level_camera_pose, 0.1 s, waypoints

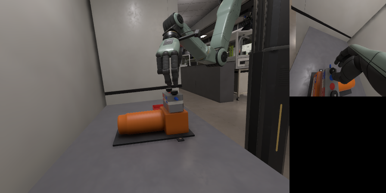R 105 44 488, 0 100 -1, -43 -1 -90, 30, tips 19 31 148, 30 80 150, 8 81 150, -14 48 80. Camera 260, -2 19 98, 100 10 0
R526511372500600499457499410030t500500500i500500500m500500500r500500500

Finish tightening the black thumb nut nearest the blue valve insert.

R536496377500600500428500430056t500486500i500515500m500515500
